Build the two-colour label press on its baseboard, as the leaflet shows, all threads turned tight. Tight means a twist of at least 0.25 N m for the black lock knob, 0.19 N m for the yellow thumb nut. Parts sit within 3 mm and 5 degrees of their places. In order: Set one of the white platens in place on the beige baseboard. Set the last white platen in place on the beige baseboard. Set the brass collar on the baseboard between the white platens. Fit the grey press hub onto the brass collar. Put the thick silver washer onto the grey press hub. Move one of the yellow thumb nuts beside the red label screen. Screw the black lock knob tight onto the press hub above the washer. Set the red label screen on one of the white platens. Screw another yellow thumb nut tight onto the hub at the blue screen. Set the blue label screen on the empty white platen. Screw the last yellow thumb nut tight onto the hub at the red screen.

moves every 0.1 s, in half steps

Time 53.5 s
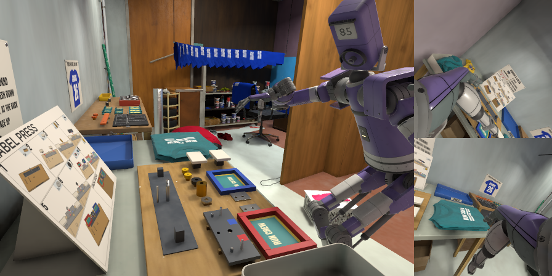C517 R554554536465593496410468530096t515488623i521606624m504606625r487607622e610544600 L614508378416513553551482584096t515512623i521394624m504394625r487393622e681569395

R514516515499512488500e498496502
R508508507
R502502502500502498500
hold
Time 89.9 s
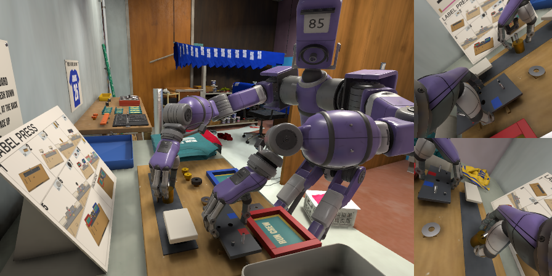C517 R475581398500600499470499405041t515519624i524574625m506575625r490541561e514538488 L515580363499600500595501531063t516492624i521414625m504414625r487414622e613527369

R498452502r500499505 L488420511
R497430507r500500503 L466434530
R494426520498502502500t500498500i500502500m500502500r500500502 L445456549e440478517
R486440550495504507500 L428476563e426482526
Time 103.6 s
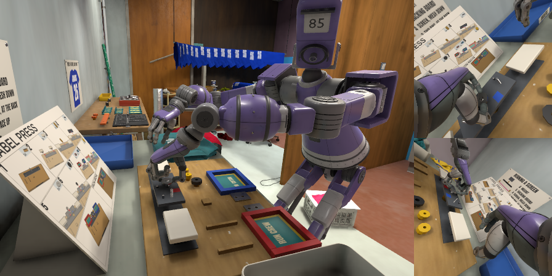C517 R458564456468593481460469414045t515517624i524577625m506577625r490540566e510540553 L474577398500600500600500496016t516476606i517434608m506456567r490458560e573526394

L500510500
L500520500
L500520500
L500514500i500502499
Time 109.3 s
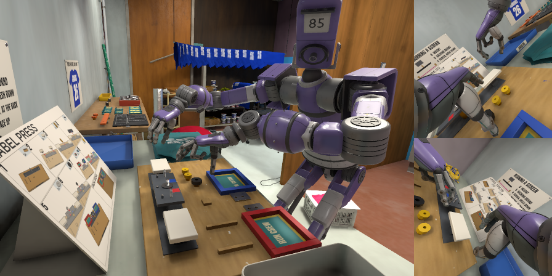C517 R458564456468593481460469414045t515517624i524577625m506577625r490540566e510540553 L494576429463593497593537495096t515512623i523396625m507394625r490460566e592536380

L495496503500500492500t500492501i500503500m500503500
L487492505501500484500t500487501i500509500m500509500
L481490508502500479500t500485501i500510500m500512500e465458516
L483490508502500479500t500487500i500507499m500512500
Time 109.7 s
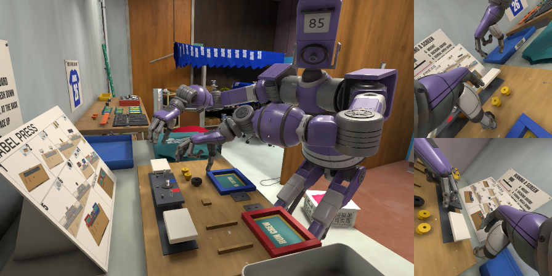C517 R458564456468593481460469414045t515517624i524577625m506577625r490540566e510540553 L492575430470595497595530495086t515502624i523403627m507399625r490460566e587531382

L485490507502500479500t500487500i501508499m500512500
L483490506502498479500t500486500i500511500m500512500
L483490506502498479500t500487500i500512500m500512500
L483490508502500479500t500495500i500512500m500512500
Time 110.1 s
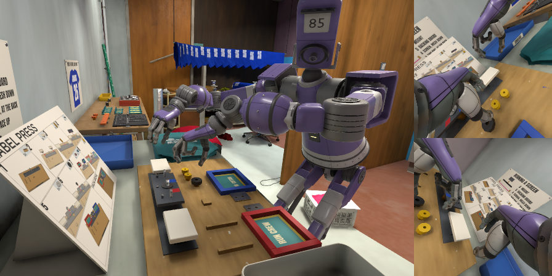C517 R458564456468593482460469414045t515517624i524577625m506577625r490540566e510540553 L489573431487599499599513496053t515484624i523417625m506416625r490460566e581525386

L485496505502500479500t500498500i500506500m500510500
L487506505502500483500t500498500i500505500m500505500
L491514504502500489500i500504500m500503500
L497522503t499500500i500501500
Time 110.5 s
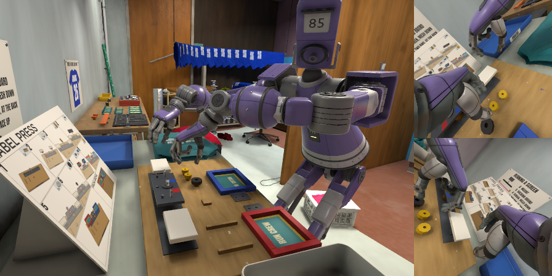C517 R458564456468593482460469414045t515517624i524577625m506577625r490540566e510540553 L486573433499600500600501496041t515481624i523425625m506425625r490460566e575523391

L500526500t500493499i500504500m500505499r500500499
L500526500t500498500i500501500m500501500r500500501
L500526500t501491499i500505499m500504499r500500499
L500524500t500502500i500499500m500498500r500500501e497506503
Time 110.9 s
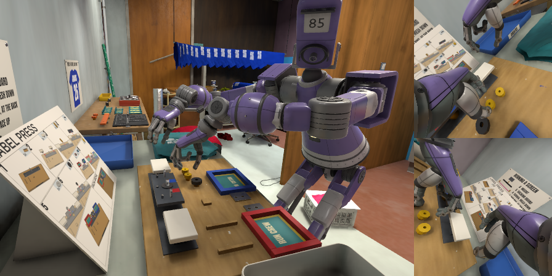C517 R458564456468593481460469414045t515517624i524577625m506577625r490540566e510540553 L486579433499600500600501496034t515477624i524428625m506428625r490460566e575526392

L500524500
L500524500
L500524500
L500524500
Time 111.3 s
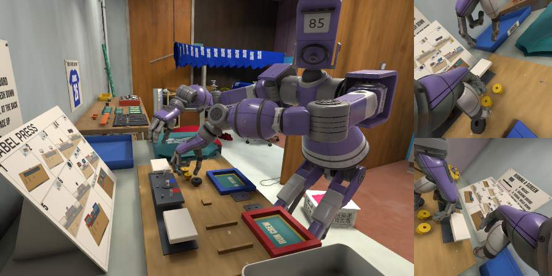C517 R458564456468593481460469414045t515517624i524577625m506577625r490540566e510540553 L486584433499600500600501496037t515479624i524427625m506427625r490460566e575528392

hold
L500504500
L500500500
hold
L500500500500500498500t500498500i500503500m500502500
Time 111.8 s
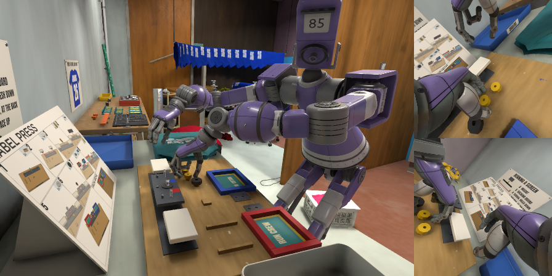C517 R458564456468593481460469414045t515517624i524577625m506577625r490540566e510540553 L486586433499600500600501496038t515479624i524427625m506427625r490460567e575529392

Lt500496500i500505500m500504500
L500500500
Lt500497500i500505500m500504500
Lt500497500i500505500m500504500
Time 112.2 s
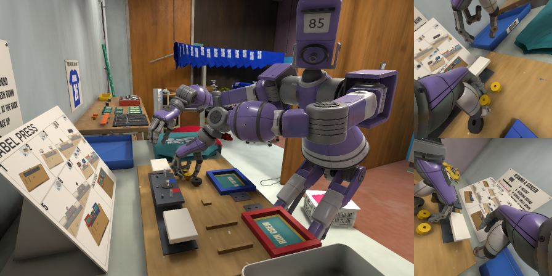C517 R458564456468593481460469414045t515517624i524577625m506577625r490540566e510540553 L486586433500600500600500496029t515475624i524432625m506431625r490460567e575529392

Li500505500m500504500
Lt500497500i500505500m500504500
Lt500497500i500505500m500504500
Lt500497500i500505500m500504500
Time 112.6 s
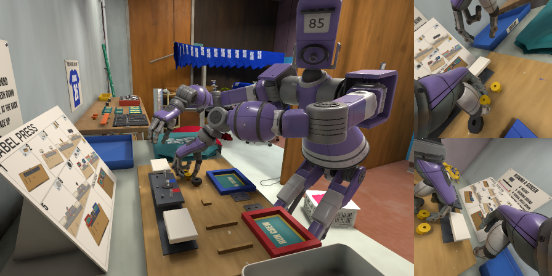C517 R458564456468593481460469414045t515517624i524577625m506577625r490540566e510540553 L487586433500600500600500496021t515473624i524438626m506436625r490460567e575529392

Lt500501500i500501499m500504500
Lm500505500
Lt500494499i499504499m500501499r500500499
Lt501485497i499508499m500503498r500500497
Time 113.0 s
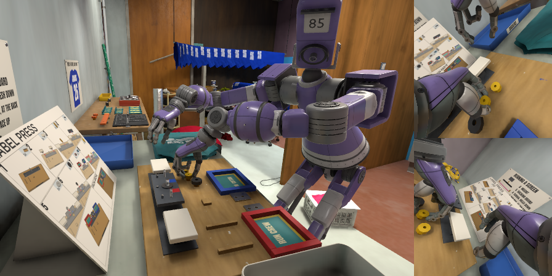C517 R458564456468593481460469414045t515517624i524577625m506577625r490540566e510540553 L486586433500600500600500496020t515474624i524439625m507438625r490460566e575529392

L500498500t501487497i499506499m500502498
L500478500t501488497i499506498m499504498r500500497
L501456496t502487496i499508497m499506497r500500497
L510444479t502486496i499509497
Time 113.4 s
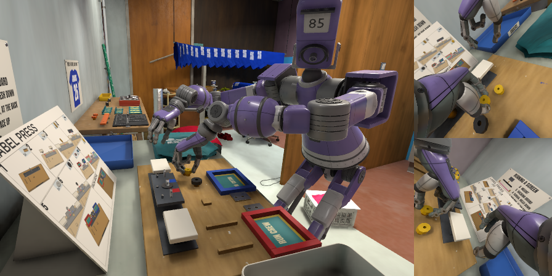C517 R458564456468593481460469414045t515517624i524577625m506577625r490540566e510540553 L487580432500600500600500496018t515471624i524440625m506438624r490460562e575527392

L522450458500502498500t502485496i498510497m500507498r500500497
L535474433500504498500r500500497e546480455
L543498417500506500500e558492448
L546514412500506500500t502484496r500499497e567502449
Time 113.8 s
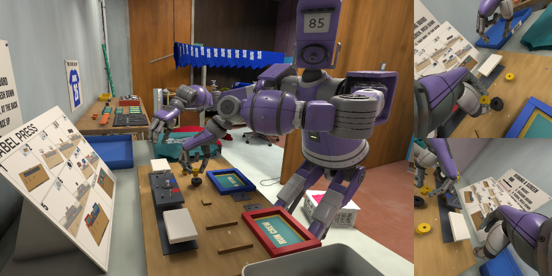C517 R458564456468593481460469414045t515517624i524577625m506577625r490540566e510540553 L493575420500600500600500494017t515472624i524440626m506438625r490460559e584523383

L546516410
L548516410500504500500
L546512412500506500500t502483495m500507497r500499499
L546514412i498510496
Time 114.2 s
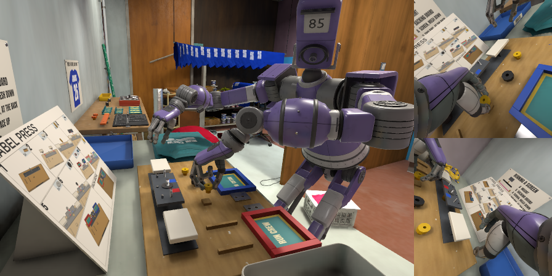C517 R458564456468593481460469414045t515517624i524577625m506577625r490540566e510540553 L503579401500600500599500490017t515472624i524440626m506438625r490458557e598525374

L540512420500504498500r500499499
L532512438500504498500e540500485
L522506458t502482495r500499499e527496490
L511502477i499511497
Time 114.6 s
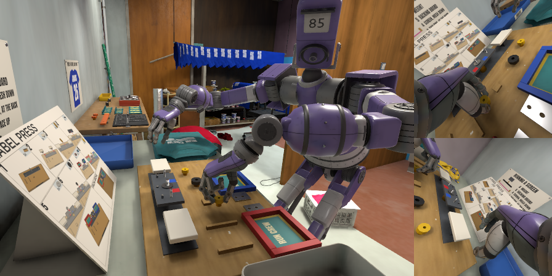C517 R458564456468593481460469414045t515517624i524577625m506577625r490540566e510540553 L510580387500600499599500488017t515472624i523440625m506438625r490457556e607526371

Lt502481494
Li498511496m500508497
hold
R503502497 L500502500
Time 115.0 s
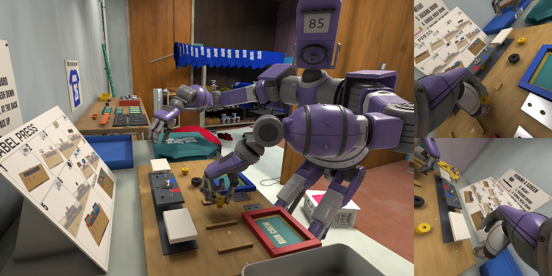C517 R458564456468593481460469414045t515517624i524577625m506577625r490540566e510540553 L511581386500600499599499488017t515471624i524440625m507438625r490457555e608526371

R519506486500496500500e500498498 L500516500
R541514471500492498500 L502528502502502502500
R564520453498486498500 L502526502i498511496
R578526444498482498500 L500518500t502485496i499509497m499506497
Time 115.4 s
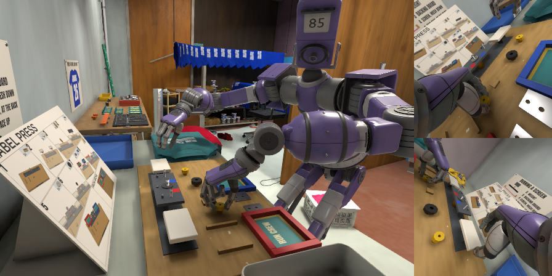C517 R468567448471593478466469411045t515517624i524577625m506577625r490540566e510542552 L511585386500600500599500487017t515471624i524440625m507438625r490457555e608528371

R583526441500482498500 Lt501495499i500503499m500502499
R585526441500482498500 L500500500t500501500i500499500m500499500
R583526441500482498500 Lt500501500i499498500
R578526442498484498500e498522462 Lt500501500i499498500m500498500
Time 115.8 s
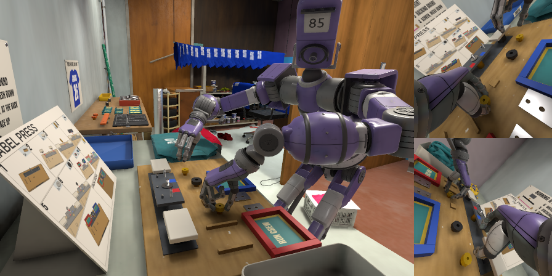C517 R484572437474593475476469408045t515517624i524577625m506577625r490540566e510548545 L511586386500600500599500487021t514473624i524439626m507437625r490457555e608528371

R562520454498488498500 Lt500502500i500498500m500497500
R546514467500490498500 Lt500505500i500493500m500493500r500501502
R521506485 Lt501507500i500490500m500492500r500501505
L500496500t501504500r500503507
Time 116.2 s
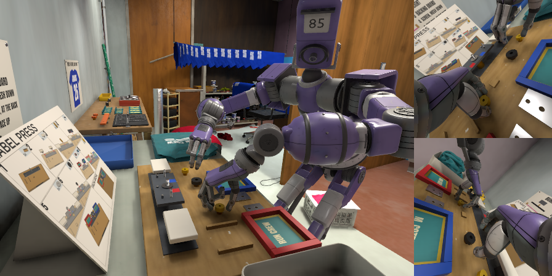C517 R494575430477593473482468407045t515517624i524577625m506577625r490540566e510551539 L511586386500600500599500487034t515479624i523431626m507430625r490458559e608528371

R500500502 L504480499498498502500t501501500r500502507
L515466495498494502500t500499500i500499500r500501505
R500500500 L542470487496486509500r500500503
L569484479493478514500r500500502
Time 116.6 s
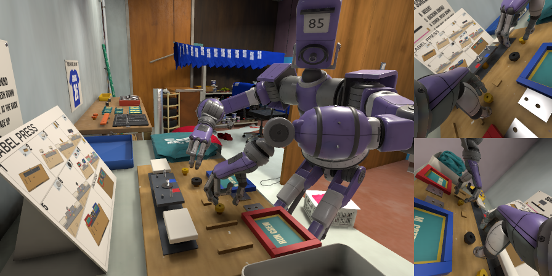C517 R494575430477593473482468407045t515517624i524577625m506577625r490540566e510551539 L517580384495600497600505494036t515479624i523428626m507428625r490460565e614526369

L585494476491474516500
L587494475494474518500
L583494476494474518500
L585494476492474518500
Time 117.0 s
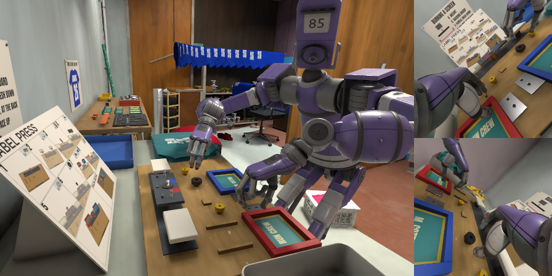C517 R494575430477593473482468407045t515517624i524577625m506577625r490540566e510551539 L532579379485598491598516510036t515479624i523428626m507428625r490460566e636527367

L583494476491474516500
L573494478493476516500
L559496481494480511500
L541498489496488509500
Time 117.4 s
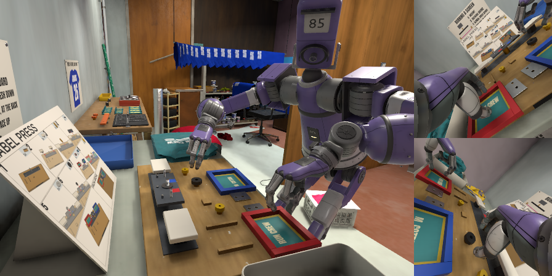C517 R494575430477593473482468407045t515517624i524577625m506577625r490540566e510551539 L548578374476595482592528526036t515479624i523428626m507428625r490460566e654526370

L521498493497494505500
hold
hold
hold
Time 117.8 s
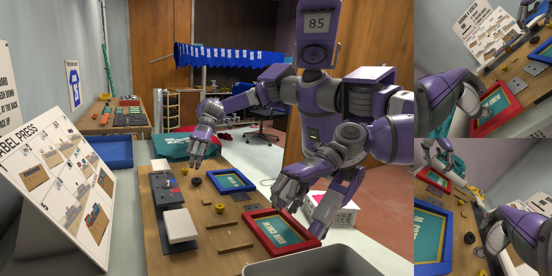C517 R494575430477593473482468407045t515517624i524577625m506577625r490540566e510551539 L550577374474594480591531528036t515479624i523428626m507428625r490460566e657526370

Lt500502500i500497500
Lt500515501i501482499m500490500r500500506
Lt497534498i500461493m499471498r498491529
Lt498547488i498453486m498454490r497453548
Lt499542483i497461483m498457486r494419535
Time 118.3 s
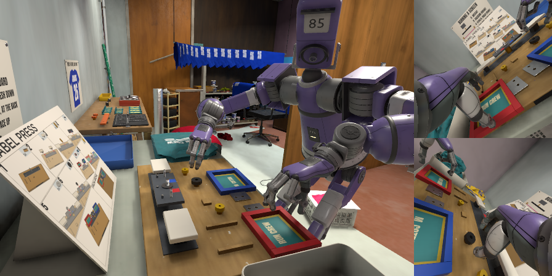C517 R494575430477593473482468407045t515517624i524577625m506577625r490540566e510551539 L550577374474595480591531528096t513509623i524393620m506401623r488451596e657526370

Lt500527484i498477487m498469485r498425513
Lt502511491i499490493r502451491
Lt502504495r503481491
Lr502491494
